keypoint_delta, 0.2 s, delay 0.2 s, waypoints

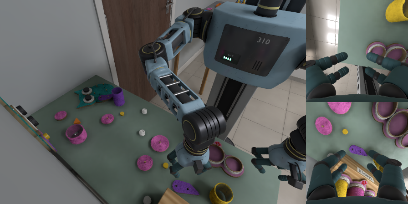R 101 487 194, 0 100 0, 99 0 12, 51, tips 19 -34 131, 19 33 131, -19 33 131, -19 -33 131. L 370 516 193, 0 100 0, -91 0 41, 35, tips 18 26 110, 19 -26 110, -19 -25 110, -19 26 110. Base. Camera 618, 0 72 70, 100 1 0

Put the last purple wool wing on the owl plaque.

R499500500505501499496501498t500500500i500500500m500500500r500500500 L499500500505500497496499501t500500500i500500501m500500500r500500500 B498503510
